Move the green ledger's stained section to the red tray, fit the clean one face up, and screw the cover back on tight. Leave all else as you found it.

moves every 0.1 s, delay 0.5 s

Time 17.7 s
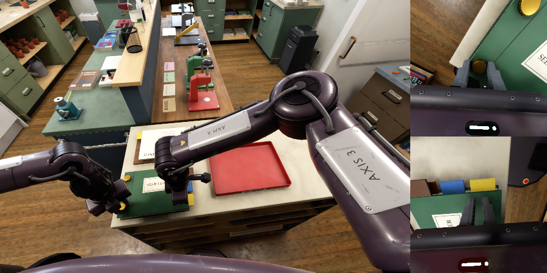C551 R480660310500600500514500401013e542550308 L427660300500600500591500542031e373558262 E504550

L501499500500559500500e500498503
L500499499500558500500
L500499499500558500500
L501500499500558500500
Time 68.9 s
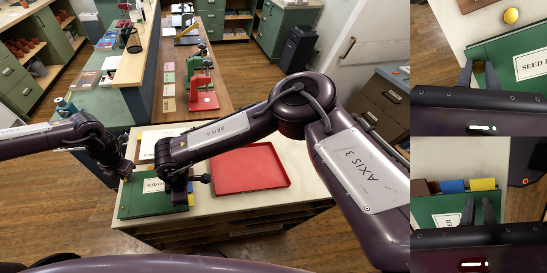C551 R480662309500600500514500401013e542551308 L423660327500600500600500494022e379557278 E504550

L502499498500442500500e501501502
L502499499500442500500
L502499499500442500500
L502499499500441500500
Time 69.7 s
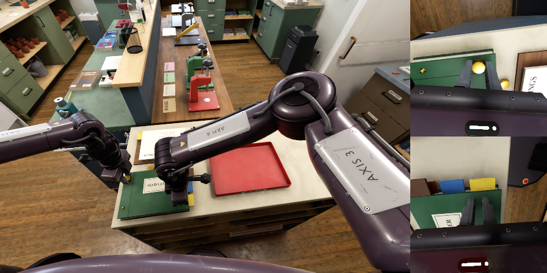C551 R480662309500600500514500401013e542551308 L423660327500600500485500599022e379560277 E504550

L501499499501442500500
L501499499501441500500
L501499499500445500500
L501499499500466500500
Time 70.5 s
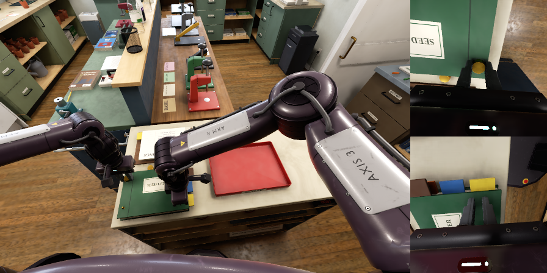C551 R480661309500600500514500401013e542551308 L423660327500600500406500465022e379562276 E504550

L501499499500500500508
hold
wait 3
L501499499500513500500
L501499499500537500500e501496503
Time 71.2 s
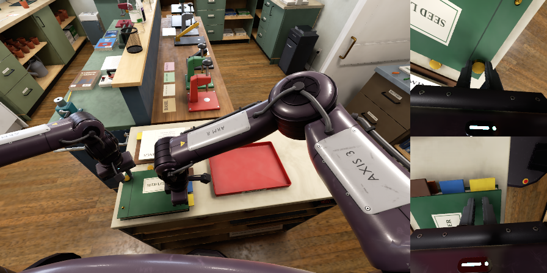C551 R480661309500600500514500401013e542551308 L423660327500600500415500447022e378562276 E504550

L501499499500553500500
L501499499500558500500
L501499499500558500500
L501499499501559500500e501497502
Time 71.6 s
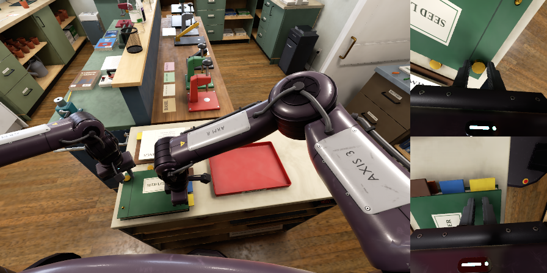C551 R480661309500600500514500401013e542551308 L423660327500600500414500449030e379562276 E504550

L501499499501559500500
L500499499500558501500
L500499499500558501500
L501499499500559500500e502496504
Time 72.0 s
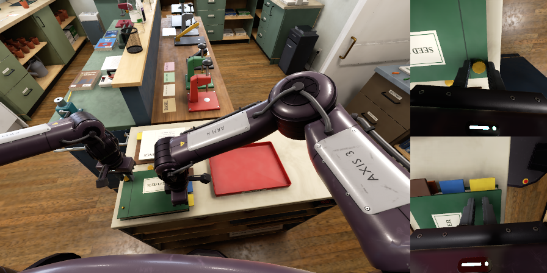C551 R480661309500600500514500401013e541551308 L423660327500600500403500525030e379561277 E504550

L501499498500559500500
L501499499500558500500
L501499499500558500500
L501499499500559500500e502494505
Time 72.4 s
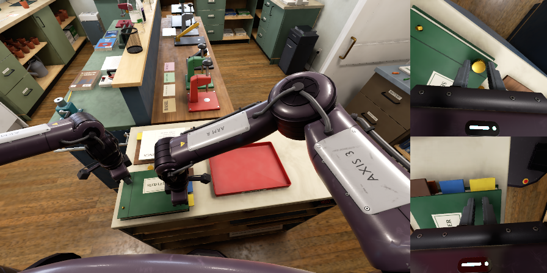C551 R480662309500600500514500401013e541551308 L423660327500600500459500591030e379560277 E504550

L501499499500559500500
L501499499501558500500
L501499498500558500500
L500499499500559500500
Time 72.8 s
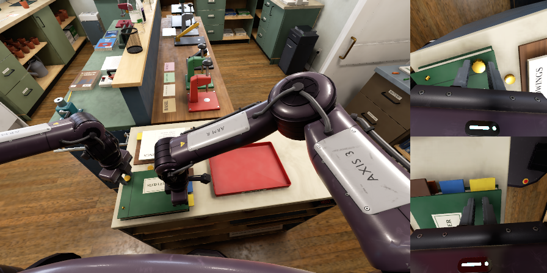C551 R480662309500600500514500401013e541551308 L423660327500600500545500589030e379559277 E504550

L500499499500559500500
L501499499500558500500e502496504
L502499499500558500500
L501499499500559500500
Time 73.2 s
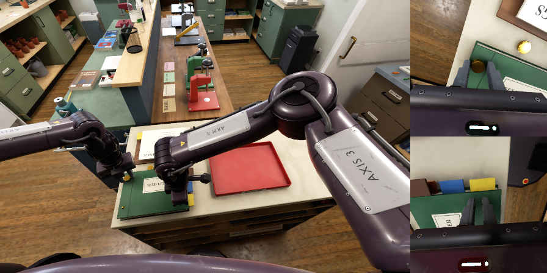C551 R480661309500600500514500401013e541551308 L423660327500600500598500521030e379557278 E504550

L500499499500559500500e502494502
L501499499500558500500
L501499499501558500500
L501499498500559500500
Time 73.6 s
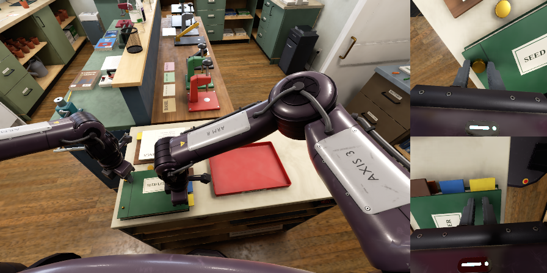C551 R480661309500600500514500401013e542551308 L423660327500600500578500437030e380556279 E504550

L500499499500545500482e502495503
L500499499500521500500
hold
hold
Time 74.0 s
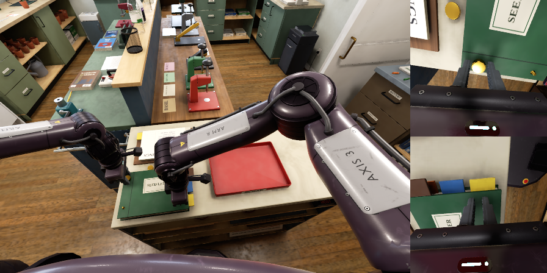C551 R480661309500600500514500401013e541551308 L424660327500600500500500400030e380554279 E504550

hold
hold
hold
hold
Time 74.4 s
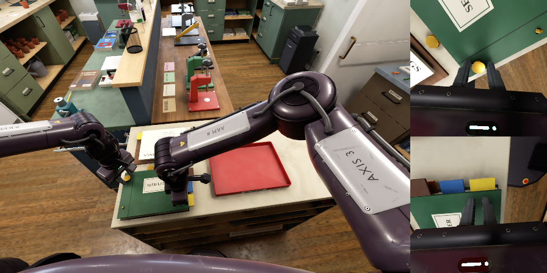C551 R480661309500600500514500401013e542551308 L423660327500600500450500413030e380553280 E504550

L501499499500487500500
L501499499500464500500
L501499499500447500500
L501499499500442500500
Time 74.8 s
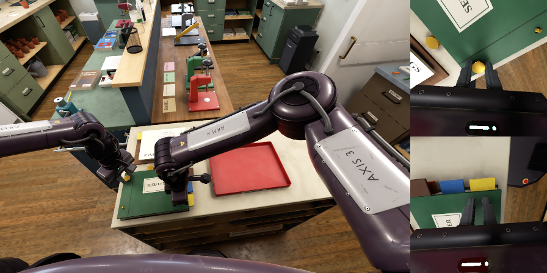C551 R480661309500600500514500401013e542551308 L423660327500600500450500413023e380553280 E504550

L501499499500441500500e500503502
L501499499500441500500
L501499499500442500500
L501499499500442500500
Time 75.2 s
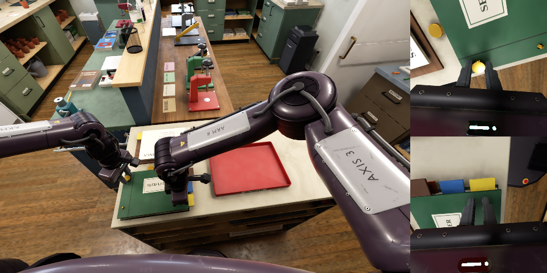C551 R480661309500600500514500401013e542551308 L423660327500600500495500400023e380554279 E504550

L501499499500441500500e500503501
L501499499500441500500
L501499499500442500500
L501499499500442500500
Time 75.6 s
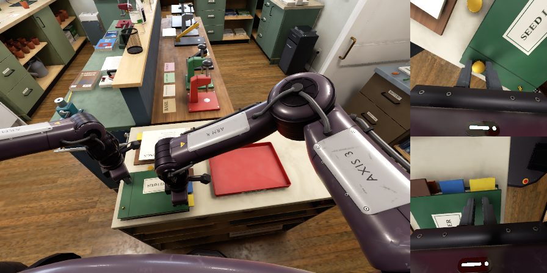C551 R480662309500600500514500401013e541551308 L423661327500600500575500433023e379556279 E504550

L501499499500442500500e500501501
L501499499500441500500
L501499499500441500500
L501499499500441500500
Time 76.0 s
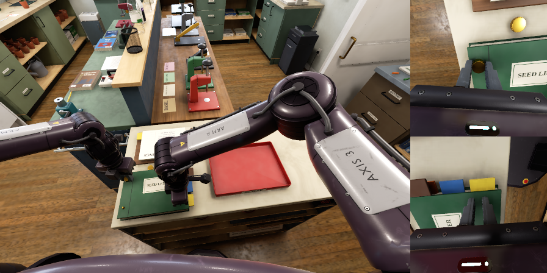C551 R480661309500600500514500401013e541551308 L423660327500600500599500516023e379558278 E504550

L501499499500442500500e501501502
L501499499500442500500
L501499499500441500500
L501499499501441500500
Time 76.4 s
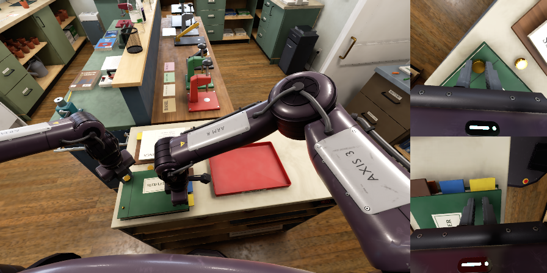C551 R480661309500600500514500401013e542551308 L423660327500600500549500587023e379559277 E504550

L501499499500442500500
L501499499500442500500e501500502
L501499499500442500500
L501499499500441500500
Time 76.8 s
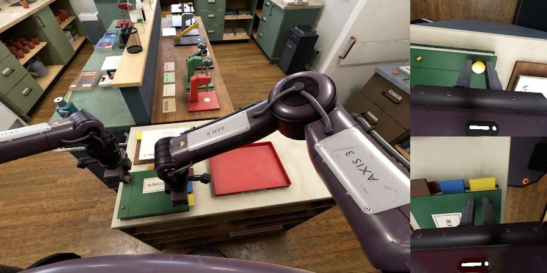C551 R480661309500600500514500401013e542551308 L423660327500600500463500593023e379560277 E504550

L501499499500441500500
L501499499500442500500
L501499499500455500500
L501499499500478500500
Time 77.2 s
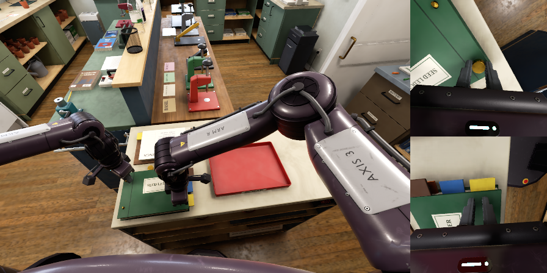C551 R480662309500600500514500401013e541551308 L423660327500600500405500530023e379561277 E504550

hold
hold
L501499499500500500510
L501499499500500500508
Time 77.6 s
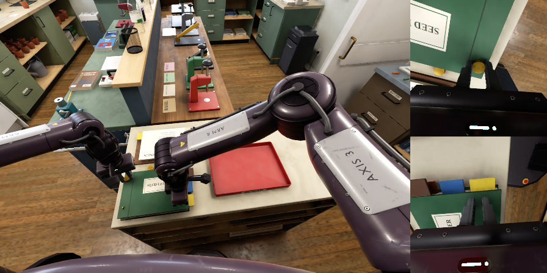C551 R480662309500600500514500401013e541551308 L423660327500600500413500451023e379563276 E504550

hold
hold
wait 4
L501499499500504500500
L501499499500523501500e501498503
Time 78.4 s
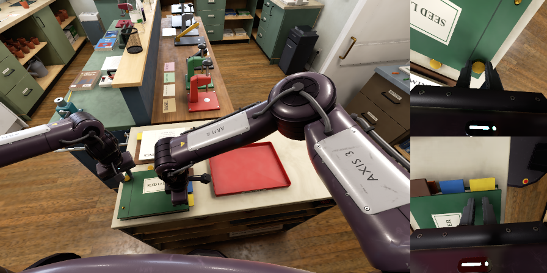C551 R480662309500600500514500401013e541551308 L423660327500600500415500447024e378563276 E504550

L501499499500543501500
L501499499500553500500
L501499498500555500500e501495503
L501499498500555500500
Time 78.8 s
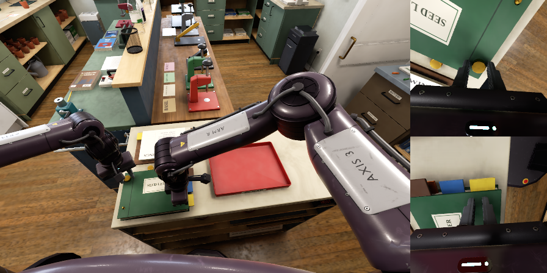C551 R480662309500600500514500401013e541551308 L423660327500600500414500449031e379563276 E504550

L501499499500554500500
L501499499500554500500
L501499499500555500500
L501499499500555500500
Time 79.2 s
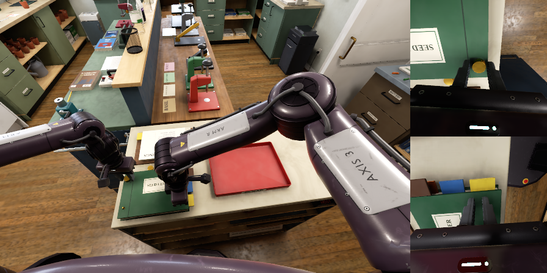C551 R480662309500600500514500401013e541551308 L423660327500600500402500520031e379561277 E504550

L501499499500554500500e501496503
L501499499500554500500
L501499499500555500500
L500499499500555500500
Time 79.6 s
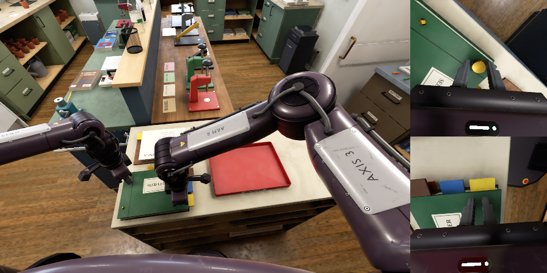C551 R480662309500600500514500401013e541551308 L423660327500600500449500586031e379560277 E504550

L500499499501554500500e501496502
L501499499501554500500
L501499499500554500500
L501499498500555501500
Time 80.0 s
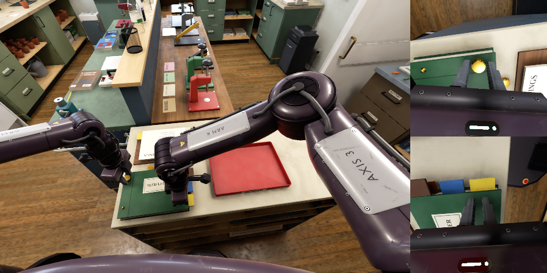C551 R480661309500600500514500401013e541551308 L423660327500600500529500596031e379559277 E504550

L501499499500555500500e501494504
L501499499500555500500
L501499500500554500500
L501499498500554500500
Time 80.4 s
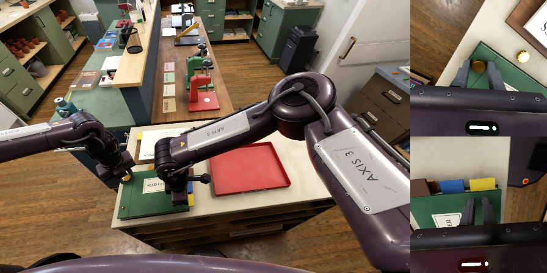C551 R480662309500600500514500401013e541551308 L423660327500600500590500543031e379558278 E504550

L501499499500550500481
L500499499500531500500
L500499499500511500500
hold
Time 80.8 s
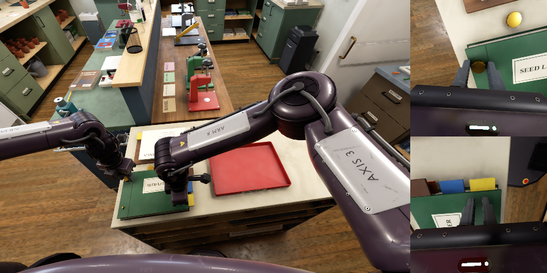C551 R480661309500600500514500401013e541551308 L423660327500600500593500462031e380556279 E504550

hold
hold
L501499499500496500500
L501499499500477500500
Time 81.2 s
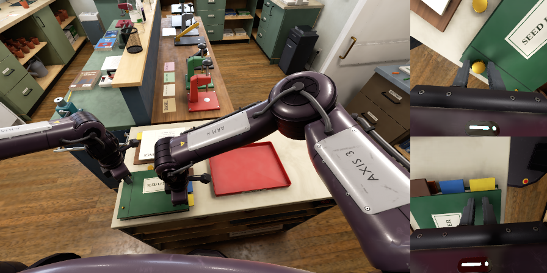C551 R480661309500600500514500401013e542551308 L423660327500600500564500423031e380556279 E504550

L501499499500457500500e500500502
L501499499500447500500
L501499499500446500500
L501499499500446500500
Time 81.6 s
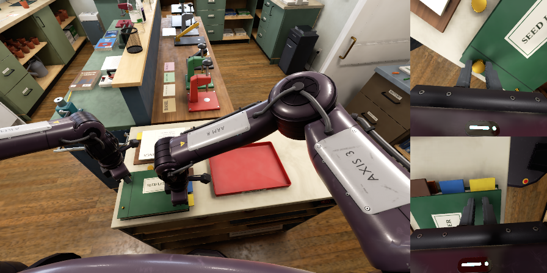C551 R480661309500600500514500401013e541551308 L423660327500600500566500425023e379556279 E504550

L501499499500445500500
L501499499500445500500e501501502
L501499499500445500500
L501499499500446500500
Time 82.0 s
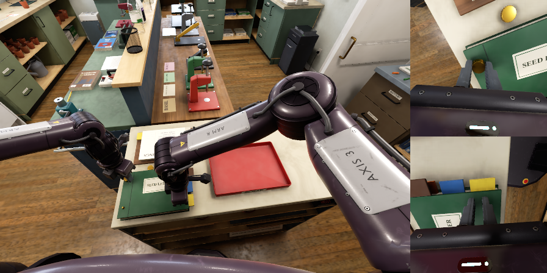C551 R480661309500600500514500401013e541551308 L423660327500600500599500488023e379557278 E504550

L501499499500445500500
L501499499500445500500
L501499499500446500500e501501502
L501499499500446500500
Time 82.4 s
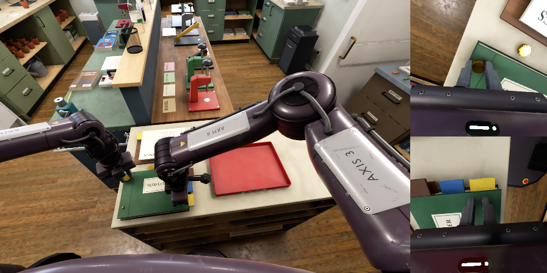C551 R480662309500600500514500401013e541551308 L423660327500600500576500565023e379558278 E504550

L502499499500445500500
L501499499500445500500
L501499499500446500500
L501499499500446500500e502501503
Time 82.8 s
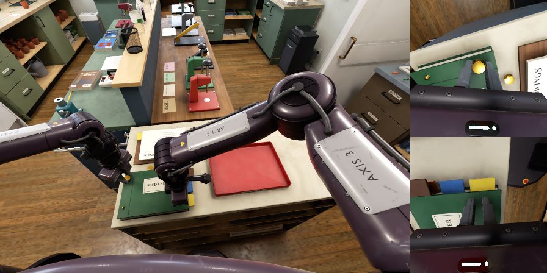C551 R480661309500600500514500401013e542551308 L423660327500600500503500600023e379559277 E504550

L501499499500446500500
L501499499500445500500
L501499499500445500500
L501499499500445500500
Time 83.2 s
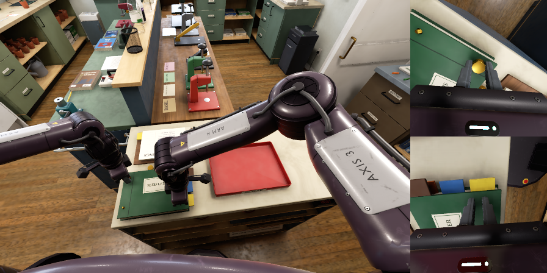C551 R480661309500600500514500401013e542551308 L423660327500600500428500569023e379561277 E504550

L501498499501449500500e501501501
L501496499501469500500
L501493499500489500500
L501491499
